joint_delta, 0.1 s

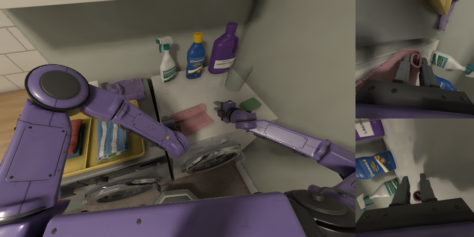R joints 36 77 123 126 -152 -44 -14, 554 -259 35, 84 20 -50, -49 -11 -86, 25. L joints 114 -1 51 117 -98 -105 85, 479 22 35, 84 20 -50, 48 11 87, 25. Torso joints 706. Base. Head -5 55. Camera 122 -7 561, 57 -5 -82, -9 -100 0

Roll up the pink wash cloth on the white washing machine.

R510501499500531494484500 L501502500502500501499503 B500500500
